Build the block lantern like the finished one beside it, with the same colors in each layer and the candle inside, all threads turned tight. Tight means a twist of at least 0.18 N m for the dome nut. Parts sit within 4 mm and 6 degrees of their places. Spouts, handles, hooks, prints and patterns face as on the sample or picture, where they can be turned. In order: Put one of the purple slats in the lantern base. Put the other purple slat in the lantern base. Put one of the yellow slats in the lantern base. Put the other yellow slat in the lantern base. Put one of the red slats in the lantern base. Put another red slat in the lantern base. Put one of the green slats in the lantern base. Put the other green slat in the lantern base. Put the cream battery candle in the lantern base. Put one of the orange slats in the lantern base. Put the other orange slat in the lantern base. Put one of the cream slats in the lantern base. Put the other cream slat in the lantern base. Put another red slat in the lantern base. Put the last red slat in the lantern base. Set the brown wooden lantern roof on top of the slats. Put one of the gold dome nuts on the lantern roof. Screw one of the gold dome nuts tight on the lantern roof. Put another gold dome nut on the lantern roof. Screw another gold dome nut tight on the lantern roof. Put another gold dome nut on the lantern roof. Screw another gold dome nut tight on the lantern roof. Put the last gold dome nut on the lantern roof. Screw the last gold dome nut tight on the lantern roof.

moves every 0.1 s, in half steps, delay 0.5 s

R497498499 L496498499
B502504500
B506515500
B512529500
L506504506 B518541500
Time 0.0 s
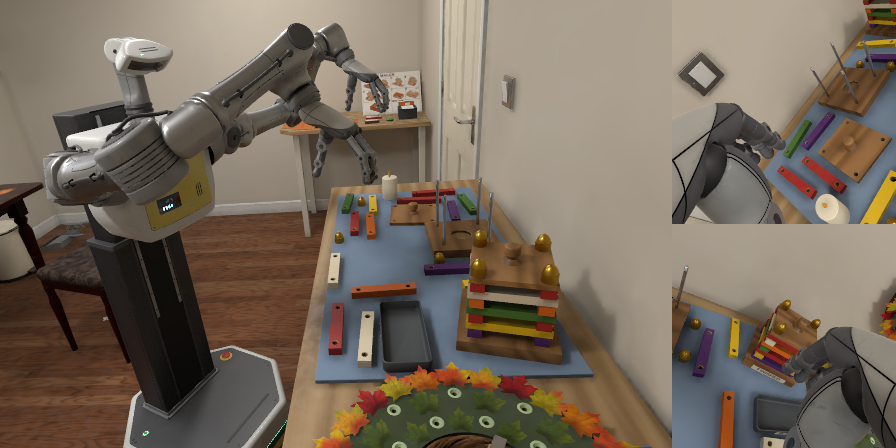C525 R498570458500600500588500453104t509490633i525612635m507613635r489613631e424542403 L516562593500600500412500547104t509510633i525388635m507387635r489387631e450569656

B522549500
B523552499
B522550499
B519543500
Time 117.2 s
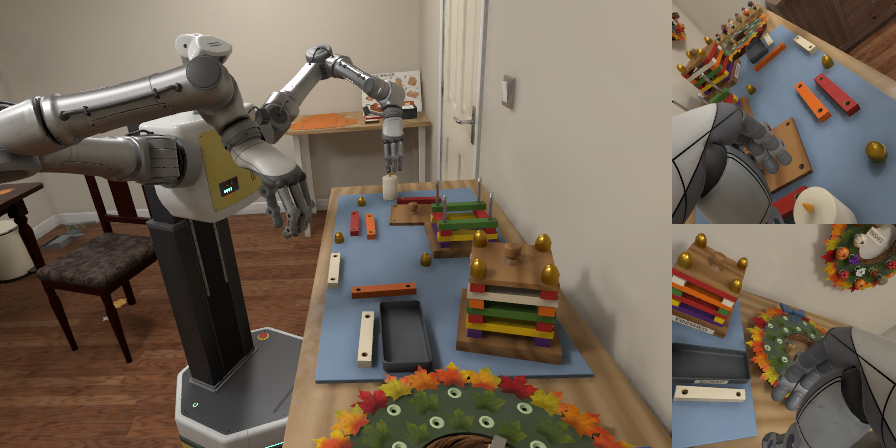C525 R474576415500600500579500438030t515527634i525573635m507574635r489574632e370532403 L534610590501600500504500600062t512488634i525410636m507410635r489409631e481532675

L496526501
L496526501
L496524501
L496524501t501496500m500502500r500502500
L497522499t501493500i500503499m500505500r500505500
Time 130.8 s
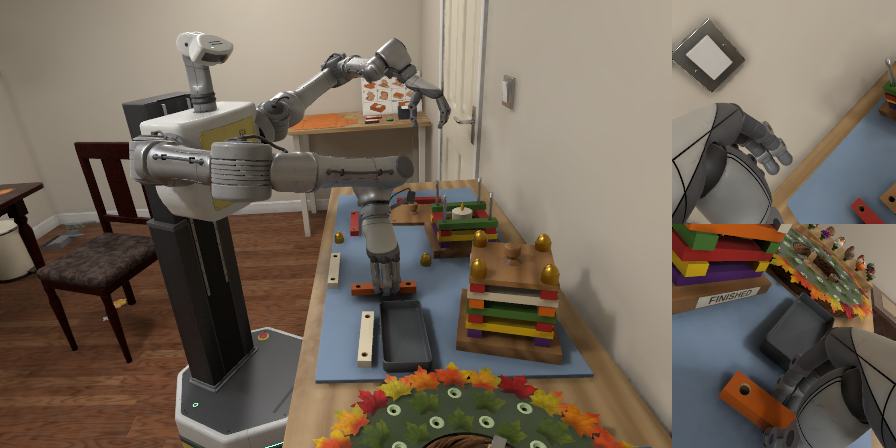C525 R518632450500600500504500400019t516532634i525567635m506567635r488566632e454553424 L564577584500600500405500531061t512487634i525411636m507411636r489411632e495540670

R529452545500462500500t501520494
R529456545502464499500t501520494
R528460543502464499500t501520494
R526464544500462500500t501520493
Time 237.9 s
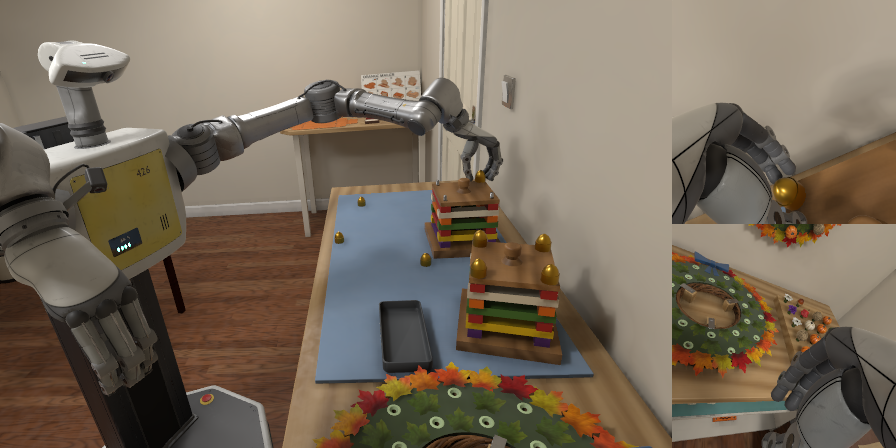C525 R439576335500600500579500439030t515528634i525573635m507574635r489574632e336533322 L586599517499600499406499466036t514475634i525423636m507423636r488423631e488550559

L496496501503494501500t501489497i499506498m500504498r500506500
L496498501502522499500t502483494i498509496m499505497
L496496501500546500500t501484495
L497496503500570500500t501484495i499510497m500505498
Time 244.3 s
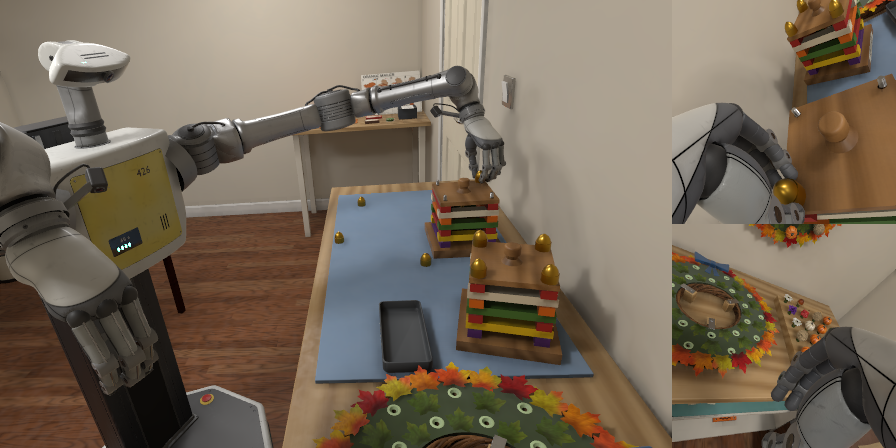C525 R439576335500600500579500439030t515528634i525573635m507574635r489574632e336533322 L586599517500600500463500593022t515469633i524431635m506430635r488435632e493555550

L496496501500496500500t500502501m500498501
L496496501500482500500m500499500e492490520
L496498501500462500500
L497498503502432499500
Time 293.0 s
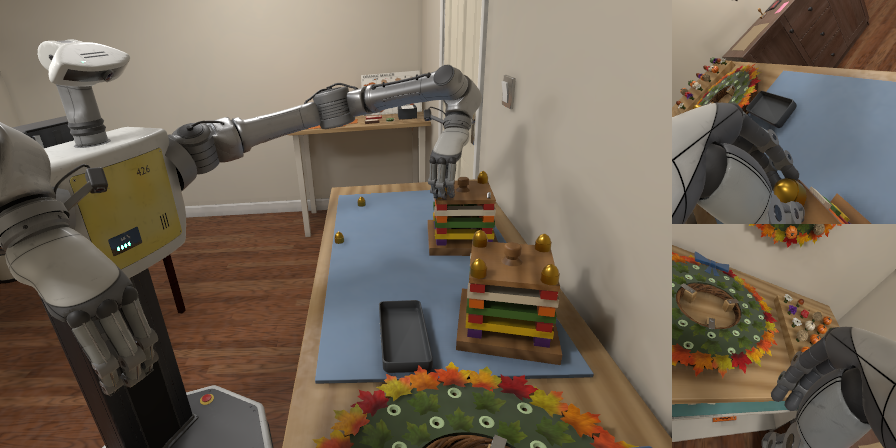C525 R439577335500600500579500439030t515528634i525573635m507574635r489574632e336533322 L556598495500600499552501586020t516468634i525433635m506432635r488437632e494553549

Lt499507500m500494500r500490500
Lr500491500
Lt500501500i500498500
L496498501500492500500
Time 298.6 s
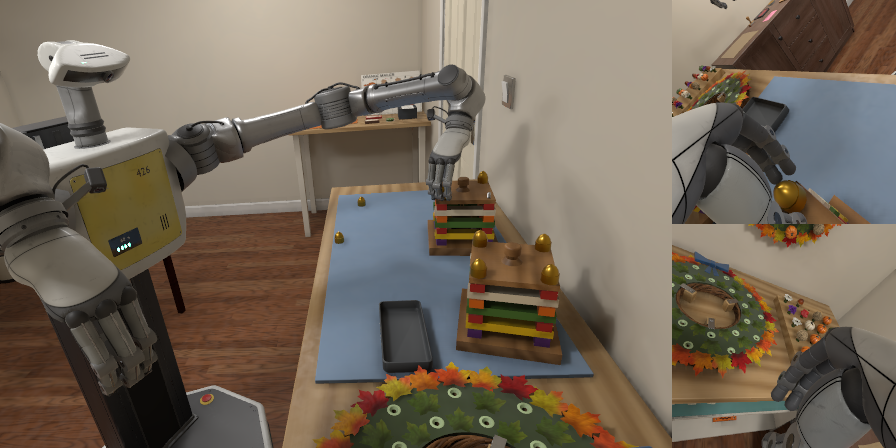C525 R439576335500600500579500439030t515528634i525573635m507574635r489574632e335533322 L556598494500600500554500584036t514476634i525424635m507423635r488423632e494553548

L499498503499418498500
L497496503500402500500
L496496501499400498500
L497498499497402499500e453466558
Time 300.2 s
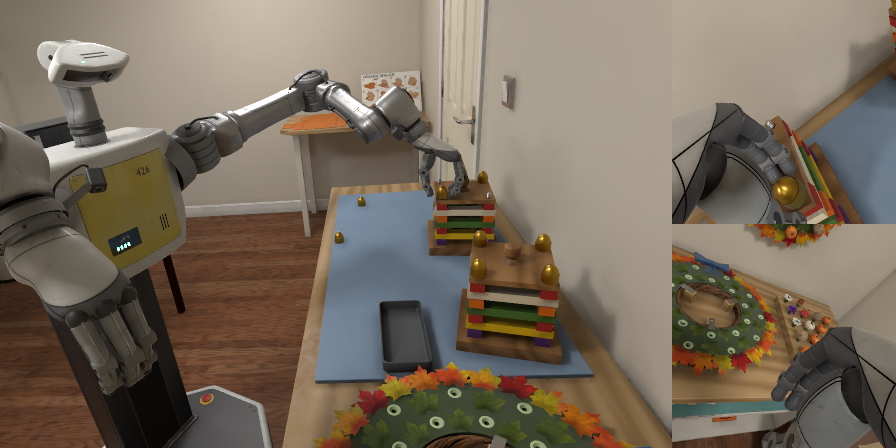C525 R439576335500600500579500439030t515528634i525573635m507574635r489574632e336533322 L556599495499600499400499494036t514475634i525423635m507423635r488423632e480543569

Lt500498499i499500500m500502499r500505500
L496498501503506501500t501491498i499503499m500503499r500504500
L496498501501532502500t501485496i499507497m500505497
L498498501500560500500t501486496i499509497
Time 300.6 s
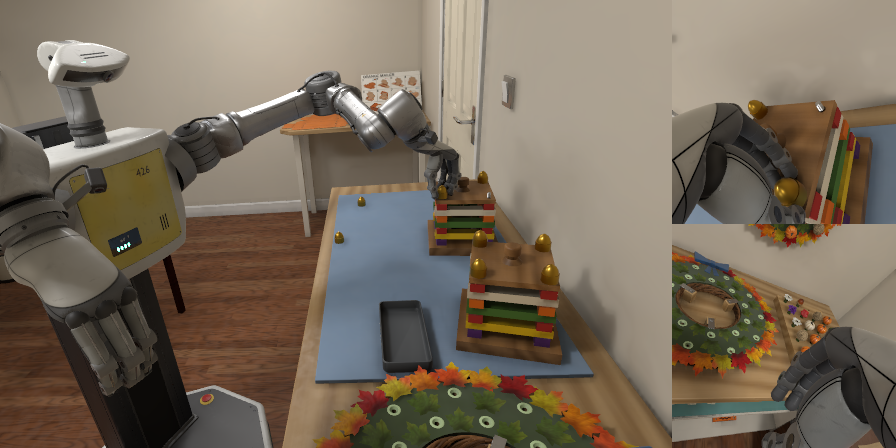C525 R439577335500600500579500439030t515528634i525573635m507574635r489574632e336533322 L556599495500600499424499435022t515469634i525431635m507431636r488431632e489543556

L498498501500588500500t501485496i499509497m500506498
L498498501500604500500t501486496
L498498501497608499500t501486496e452492568
L498498501497608499500t500486496
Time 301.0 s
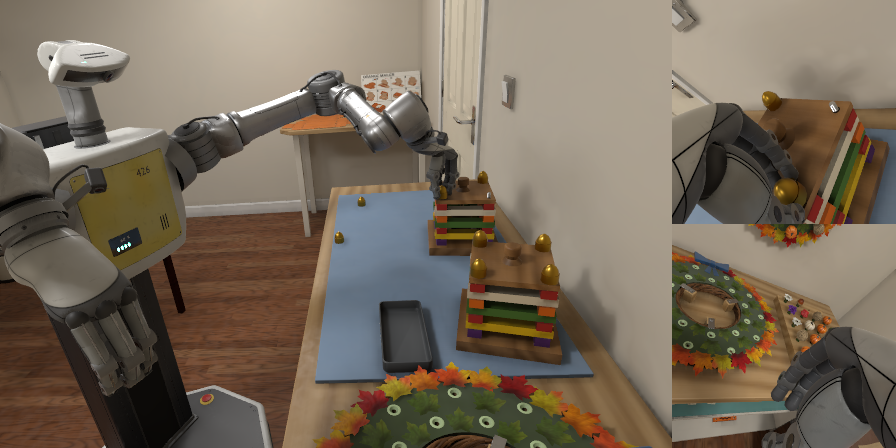C525 R439577335500600500579500439030t515528634i525573635m507574635r489574632e336533322 L556599495500600500425500433020t516468634i525431636m507432636r488436632e489543554

L498496501498606501500t500486496
L498496501498602501500t500486496
L498498501497598499500t500486496
L498498501497594499500t500486496
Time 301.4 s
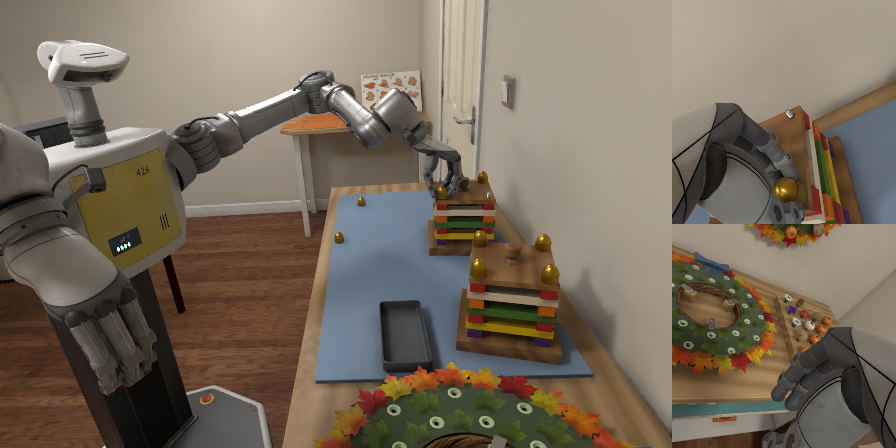C525 R438576335500600500579500439030t515528634i525573635m507574635r489574632e336533322 L556599495499600501400499502019t516467634i525432635m507432636r488437632e480543570

L497496499498596501500t500486496e535526466
L497496499499598503500t500486496
L496498499498602501500t500486496
L496496499500604500500t500486496
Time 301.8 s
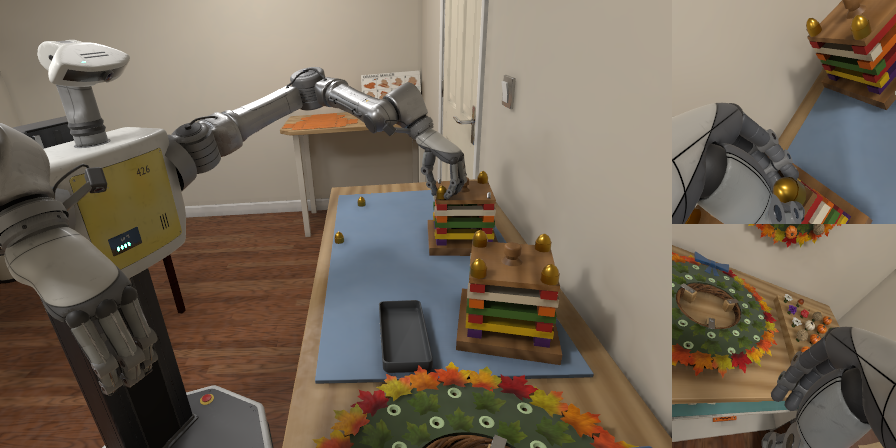C525 R439576335500600500579500439030t515528634i525573635m507574635r489574632e336533322 L556599495499600501423499564019t516467634i525432635m507432636r488437632e476542575

L496496499501594502500t500486496
L493498498501578502500t500489497i499507498m500505498
L493496498501552502500t500496499i500502499m500502499
L494496500503528501500t500499500i500499500m500499500
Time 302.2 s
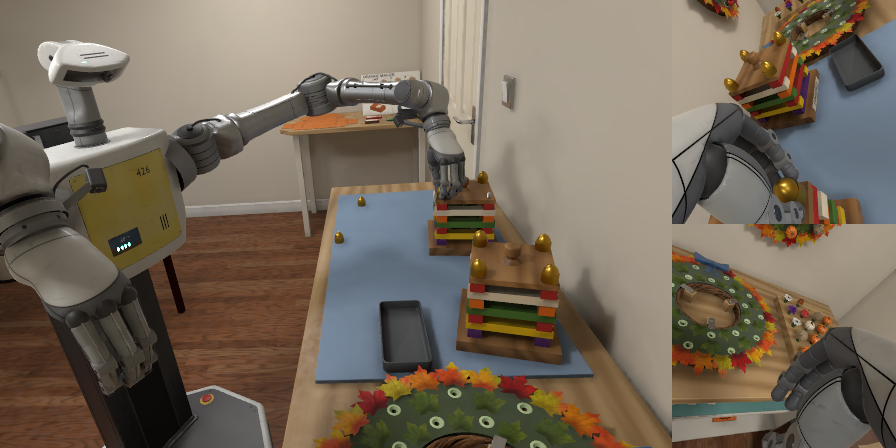C525 R439576335500600500579500439030t515528634i525573635m507574635r489574632e336533322 L556599495500600500485500599019t516467634i525432635m507432636r488437632e481546570

L494496500503512501500t500499500r500499500
Lt500500499i500498500m500499500r500498500
Lt500500499m500499500r500498500
Lt500501499i500497500m500497500r500497500
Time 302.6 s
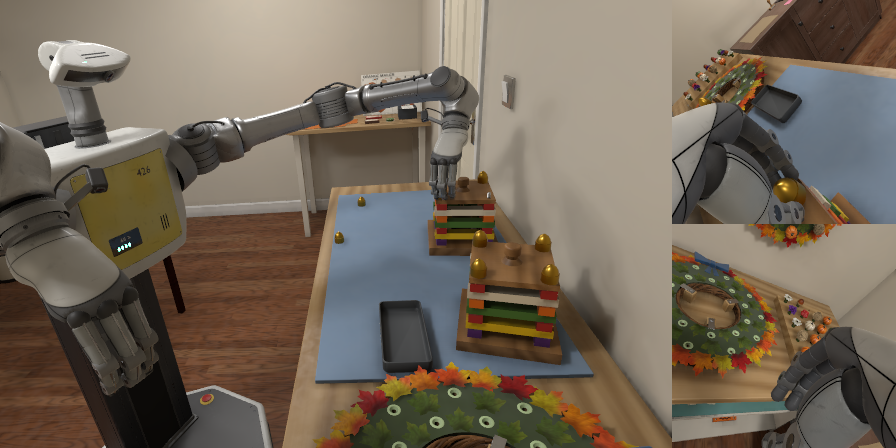C525 R439577335500600500579500439030t515528634i525573635m507574635r489574632e336533322 L556599495501600499546501589019t516468634i525433635m507433636r488437632e491553554

Lt499505500i500494501m500493500r500492500
Lt499506500i500494500m500493499r500490500
Lt499504500i500496500r500491500
Lt500501500
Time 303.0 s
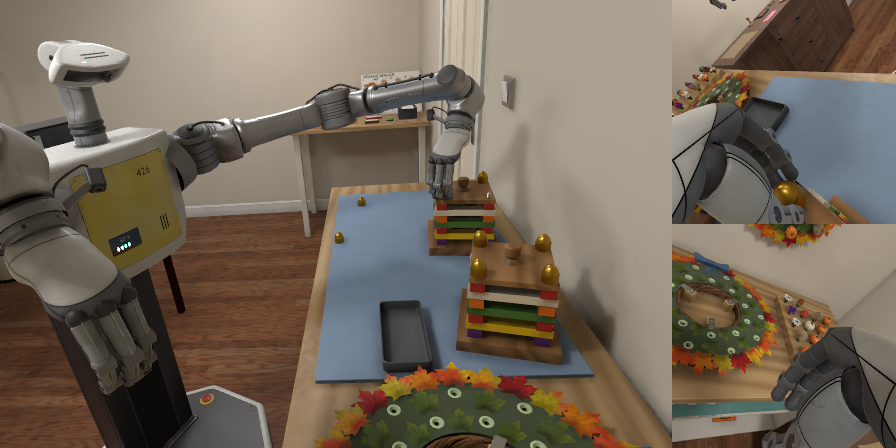C525 R438576335500600500579500439030t515528634i525573635m507574635r489574632e335533322 L556598494500600499554500584024t515470634i525430635m507431636r488435632e493553549

L499500503500494500500
L499500503500480500500
L498498501500454500500e477490547
L498498501500420500500
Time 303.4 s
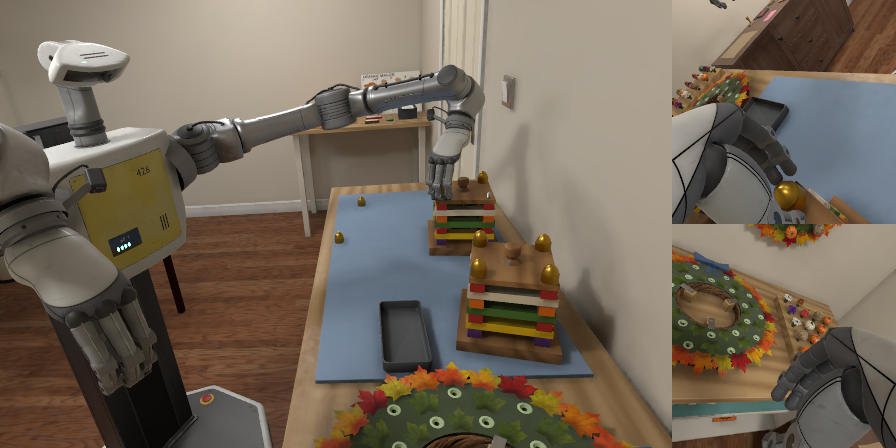C525 R438576335500600500579500439030t515528634i525573635m507574635r489574632e335533322 L556598494500600500554500584036t514476634i525424635m507423635r488425632e494553548

L497496503500398500500
L497496503499392498500m500501500e443466582
L498498501499396496500
L497498499497402497500
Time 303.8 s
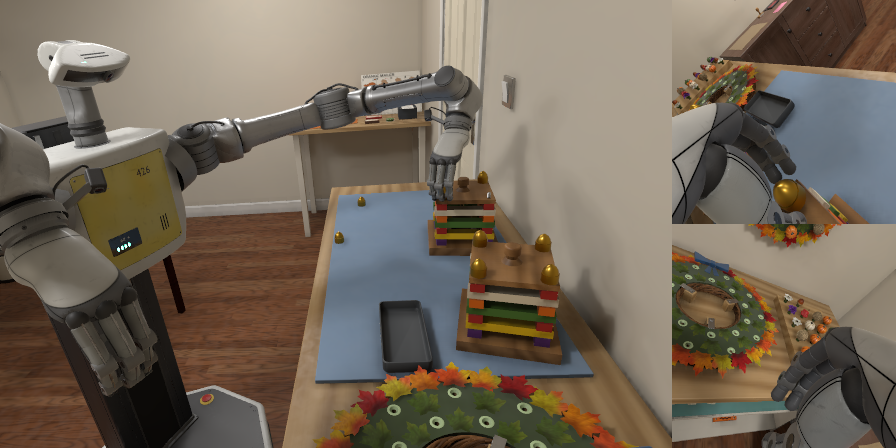C525 R439577335500600500579500439030t515528634i525573635m507574635r489574632e335533322 L556599494500600500538500592036t514475634i525424635m507423635r488423632e491552554

L497498497497406499500
L497496497497406499500
L497498499499404496500
L497498499499400498500
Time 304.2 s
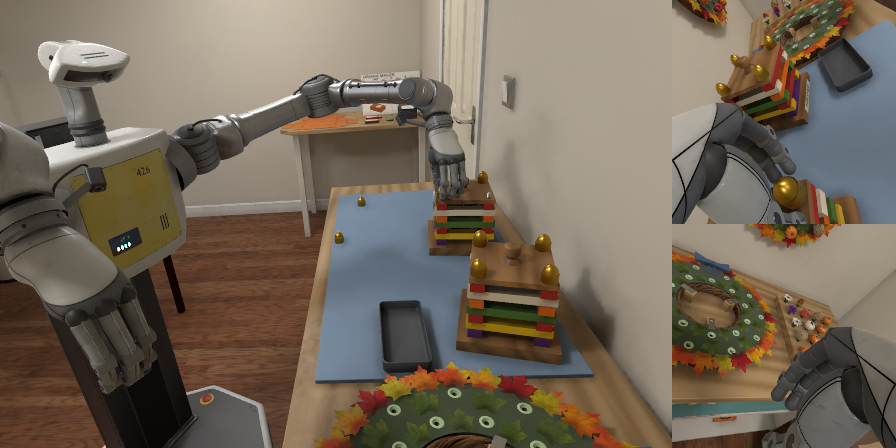C525 R438576335500600500579500439030t515528634i525573635m507574635r489574632e335533322 L556599495499600502464498593036t514475634i525424635m507423635r488423632e480546571

L499498498499394498500t500501500r500501500e534502458
L500498500501390497500t500497500i499503500m500503500r500505500
L500496500502388499500t501494500i499506500m500507500r500508500
L498496501502402499500t501491500i500509500m500510500
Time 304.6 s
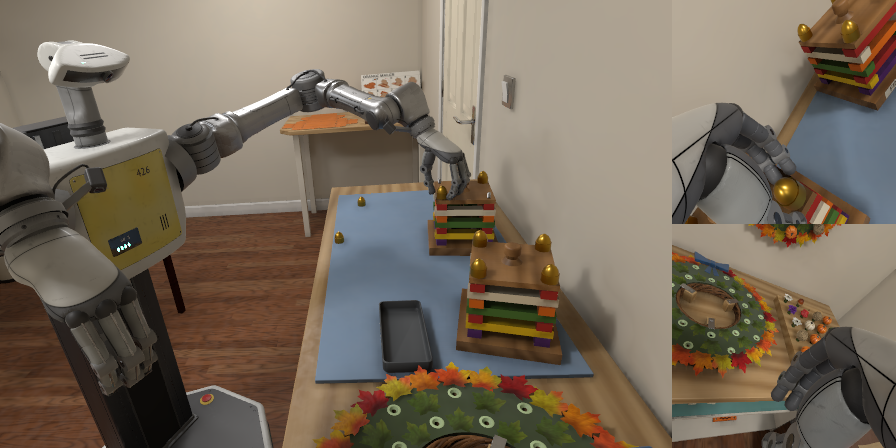C525 R439576335500600500579500439030t515528634i525573635m507574635r489574632e336533322 L556599495499600500416499555036t514475634i525424635m507424635r488423632e476544575

L497496499504426499500t501491500i500504500m500505500r500506500
L498496501504454499500t500498500i500504500m500504500r500504500e525500453
Li500501500m500501500r500505500
L499498503502508499500t500492498i499505499m500503499
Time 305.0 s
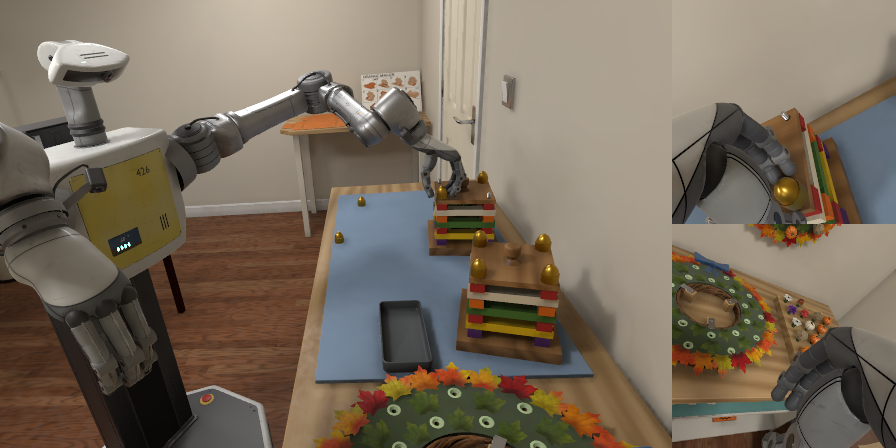C525 R439577335500600500579500439030t515528634i525573635m507574635r489574632e336533322 L556599495499600498405499469030t515473634i525427635m507427635r488428632e484545565

L498498501502534499500t501484495i499507497m500504498
L498498501500560500500t501484495i499508497
L498498501500586500500t501483495i499509497m500505498r500501500
L498498501498600501500t501484496r500502500e456492565
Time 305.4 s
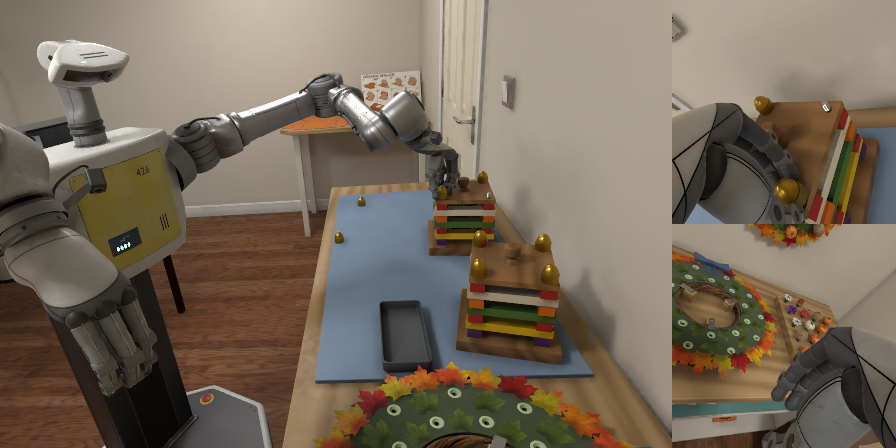C525 R439576335500600500579500439030t515528634i525573635m507574635r489574632e336532322 L556599495500600499422500437022t515470634i525432635m507433636r488434632e489545556

L498498501498604501500t501485496
L497498499498602501500t501485495
L497498499498602501500t501485495i499510497
L497498499497598499500t501485495
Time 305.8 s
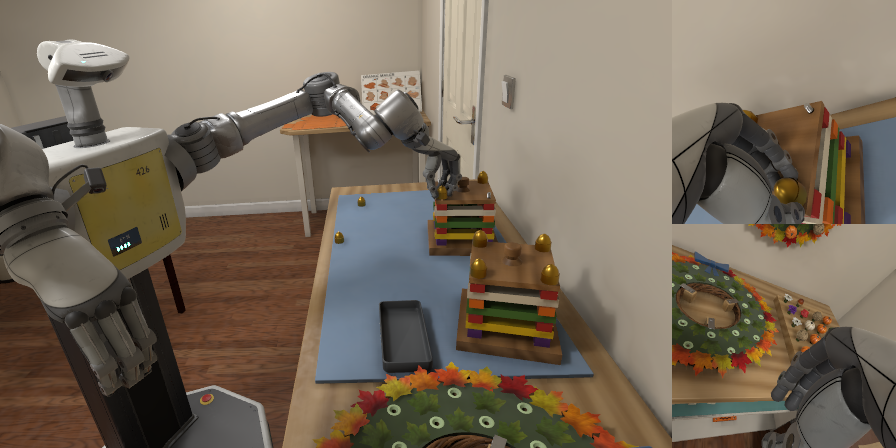C525 R438576335500600500579500439030t515528634i525573635m507574635r489574632e336533322 L556599495500600501403500474019t516467634i525432635m507433635r488437632e484545565

L498498501497596499500t501485495
L498498501500596500500t501485496
L497498499500596500500t501485496
L496496499500598500500t501485496
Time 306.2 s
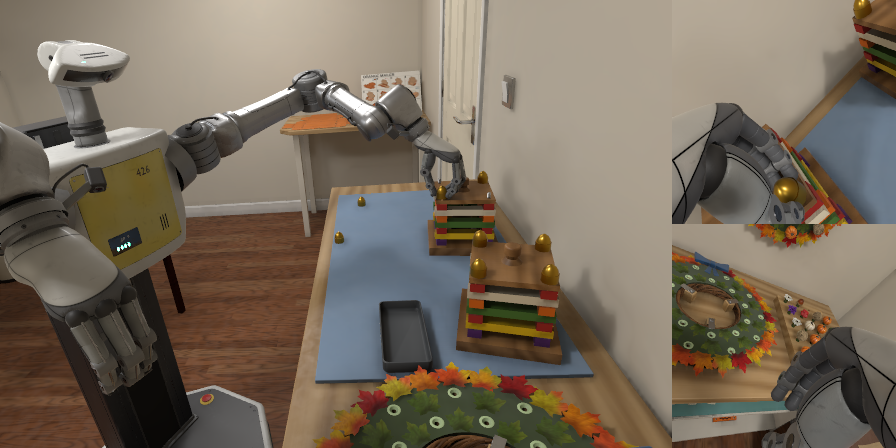C525 R439576335500600500579500439030t515528634i525573635m507574635r489574632e336533322 L556599495499600501412499548019t516467634i525432635m507433635r488438632e476543575

L496498499500602500500t501484495e557528424
L496498499501602502500t501485495
L494496500501588502500t501485495
L494496500503570501500t500490497i499506498m500504499
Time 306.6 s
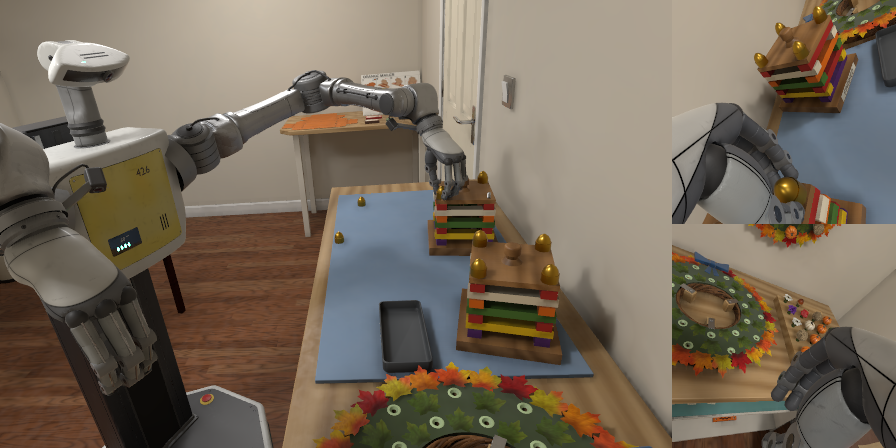C525 R438576335500600500579500439030t515528634i525573635m507574635r489574632e336533322 L556599495500600500465500594019t516467634i525432635m507433635r488438632e480546571

L494496500503544501500t500497500i500501500m500501500
L494496500503522501500t500500501i500499500m500499500
Lt500499500r500499500
Lt500500499i500499500m500499500r500498500
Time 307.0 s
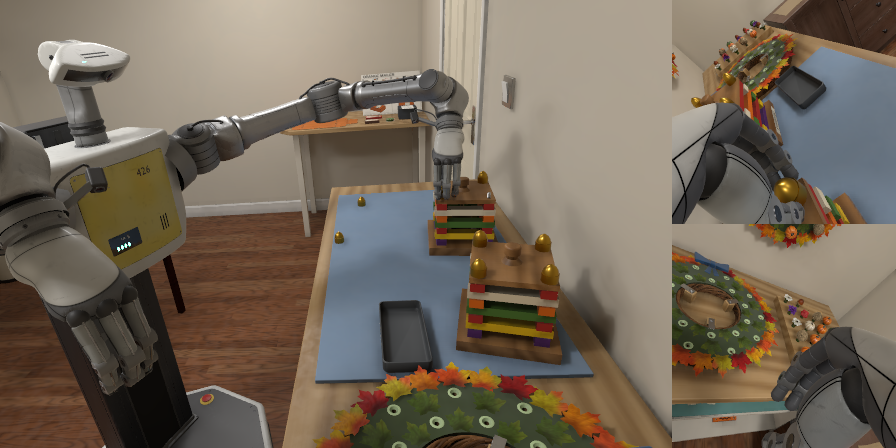C525 R439576335500600500579500439030t515528634i525573635m507574635r489574632e336533322 L556599495501600499528501596019t516467634i525432635m507433635r488438632e488550560

Li500498500m500498500r500498500
Lt500502499i500496500m500496500r500496500
Lt499505500i500493500m500492500r500491500
L496498501t499506500r500490500
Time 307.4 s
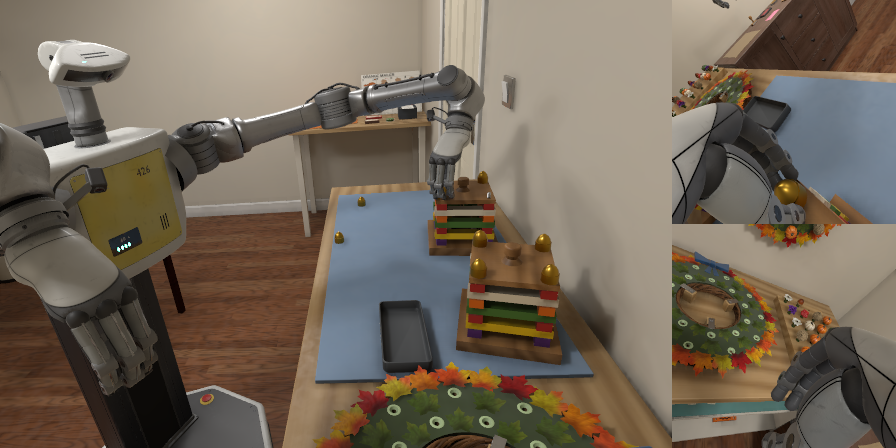C525 R439576335500600500579500439030t515528634i525573635m507574635r489574632e335533322 L556599494500600499553501585022t515470635i525432635m507433635r488438632e493553549

Lt499503500r500490500
hold
L498498501500488500500
L498498501500472500500e486494526
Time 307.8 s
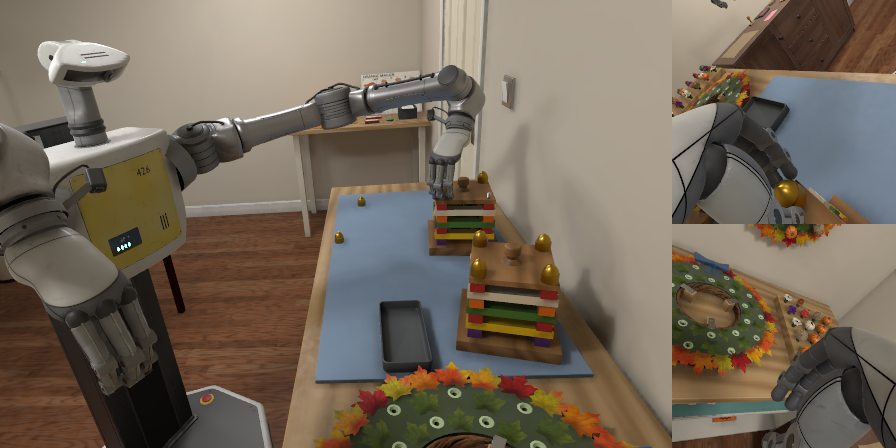C525 R439576335500600500579500439030t515528634i525573635m507574635r489574632e335533322 L556599494500600500553501585027t515472634i525428635m507429635r488434632e494553548

L499498503500442500500
L499498503500414500500e453478583
L496498501499400498500
L496498501499396498500
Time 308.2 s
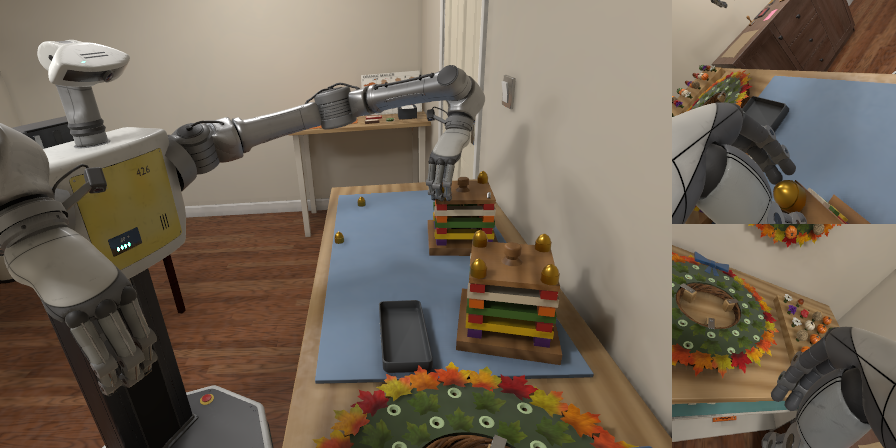C525 R439577335500600500579500439030t515528634i525573635m507574635r489574632e335533322 L556599494500600500550500586036t514476634i525424635m507424635r488423632e493553549

L496498501497400499500
L497498499497404499500
L497498497499406498500
L497498497499408496500e490488508
